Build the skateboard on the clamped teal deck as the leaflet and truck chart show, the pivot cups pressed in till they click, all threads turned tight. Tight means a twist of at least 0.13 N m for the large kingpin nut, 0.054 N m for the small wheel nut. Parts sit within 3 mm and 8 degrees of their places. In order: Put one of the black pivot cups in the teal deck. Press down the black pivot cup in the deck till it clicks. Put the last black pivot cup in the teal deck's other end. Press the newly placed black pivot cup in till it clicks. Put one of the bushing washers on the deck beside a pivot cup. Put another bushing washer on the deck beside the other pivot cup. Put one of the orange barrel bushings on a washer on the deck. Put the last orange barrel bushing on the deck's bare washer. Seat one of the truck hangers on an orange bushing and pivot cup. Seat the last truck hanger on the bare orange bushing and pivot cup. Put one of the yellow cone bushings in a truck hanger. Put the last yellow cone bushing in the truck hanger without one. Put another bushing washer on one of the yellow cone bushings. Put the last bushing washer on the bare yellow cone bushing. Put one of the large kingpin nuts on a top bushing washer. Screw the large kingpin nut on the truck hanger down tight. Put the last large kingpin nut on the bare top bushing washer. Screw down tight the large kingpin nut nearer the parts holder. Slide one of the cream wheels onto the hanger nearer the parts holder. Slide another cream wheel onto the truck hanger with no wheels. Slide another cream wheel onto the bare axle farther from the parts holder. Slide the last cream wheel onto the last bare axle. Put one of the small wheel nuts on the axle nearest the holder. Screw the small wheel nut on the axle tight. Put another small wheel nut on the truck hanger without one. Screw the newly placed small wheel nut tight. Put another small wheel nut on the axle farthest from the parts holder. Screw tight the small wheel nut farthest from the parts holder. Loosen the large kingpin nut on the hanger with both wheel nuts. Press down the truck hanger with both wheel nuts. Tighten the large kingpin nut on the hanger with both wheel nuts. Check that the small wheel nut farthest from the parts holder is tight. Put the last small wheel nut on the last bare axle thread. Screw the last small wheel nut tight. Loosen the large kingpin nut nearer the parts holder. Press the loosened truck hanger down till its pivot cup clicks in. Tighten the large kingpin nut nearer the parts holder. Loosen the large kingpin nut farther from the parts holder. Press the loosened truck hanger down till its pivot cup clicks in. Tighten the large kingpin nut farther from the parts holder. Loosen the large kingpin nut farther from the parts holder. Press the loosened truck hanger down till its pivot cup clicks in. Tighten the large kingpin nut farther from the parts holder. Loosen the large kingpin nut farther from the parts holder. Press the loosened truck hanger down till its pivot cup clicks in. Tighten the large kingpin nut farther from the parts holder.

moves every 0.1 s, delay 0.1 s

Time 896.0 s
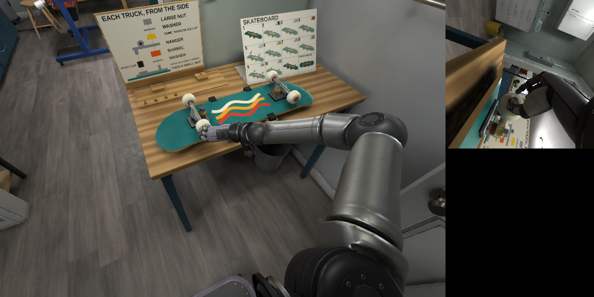C551 R486632373455549574412491453013t512521604i513558605m505536556r491535551e571567314 E475552

R498502498532501438500m500500504r500500503
R497501498532501438500m500500504
R497502498533501439500r500500501e420466516
R498503498533501438500
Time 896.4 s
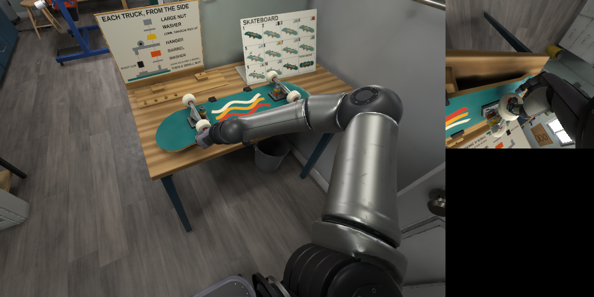C551 R486632373487538592433565464014t512521604i513559606m505536561r492534555e560556317 E475552

R499504499533501438500
R500505499532502438500
R500505499532502439500
R500505499532501439500
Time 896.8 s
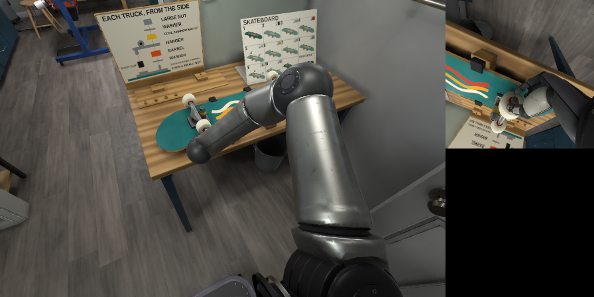C551 R486632374503503600495600497014t512521604i513559606m505536562r492534555e529550320 E475552

R500505499532501439500
R500504498531501442500
R499503497523501459500
hold
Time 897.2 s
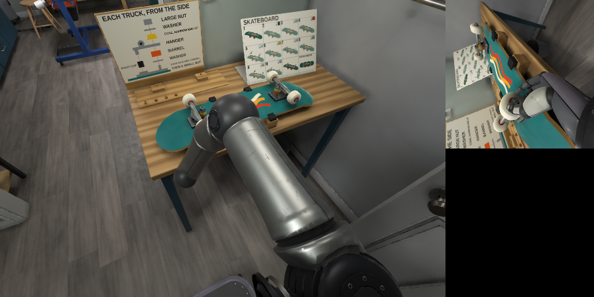C551 R487632374492467594559575531014t512521604i513559606m505536562r492534555e504564316 E475552

R499500498504500492500
R500500498501500498500
hold
hold
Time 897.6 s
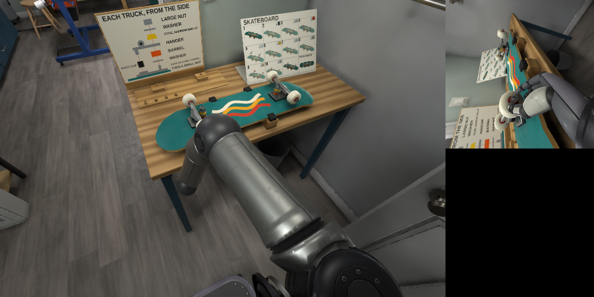C551 R486633374485459590572558538014t512521604i513559606m505536562r492534555e499571314 E475552

R500500500t500503501i500494500
R500500500499500501500
R500499500499500502500t500504500i500494499
R499499500499500502500t500505500i500493500
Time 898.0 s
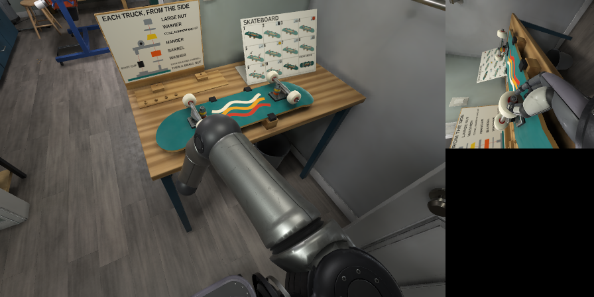C551 R486633374485459590572558538011t512523605i513555606m505536562r492534555e499571314 E475552

R499499499499500502500t500505500
R499499499499500502500t500504500i500495500
R500499499499500502500t500499500i501493500
R500499499498500504500t500504498i501494498
